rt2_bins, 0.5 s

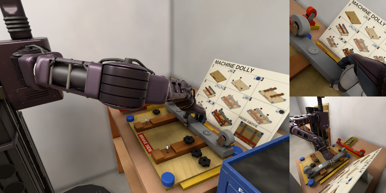R 547 -302 47, 0 13 -99, 100 -1 0, 36, tips 12 15 105, 18 65 105, 4 63 105, -10 62 103, -23 60 92. Base. Camera 114 -725 435, 43 81 -41, 87 -50 -7

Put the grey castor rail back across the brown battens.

0 127 128 124 128 128 128 188 127 121 133 128 133 130 128 131 129 128 129 129 128 128 128 128 128 128
